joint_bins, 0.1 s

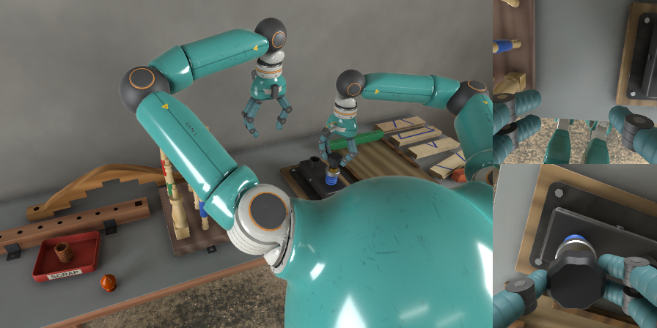R joints 119 53 -70 109 -79 95 -132, 452 -61 158, 0 0 -100, 82 58 0, 37, tips 0 -28 145, 12 26 146, -12 27 146. L joints 145 73 -83 109 -58 98 -7, 432 157 293, 1 -1 -100, 24 -97 1, 54, tips 0 36 145, 12 -35 146, -12 -35 147. Torso joints 366. Base. Camera -301 308 742, 79 -10 -61, -13 -99 0

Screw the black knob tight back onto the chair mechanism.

132 130 122 128 130 123 168 46 128 128 128 128 128 128 128 129 128 128 128 128 128 128 128 128 111 128 128 128 128 128 128 128 128 128 128 128 128 128
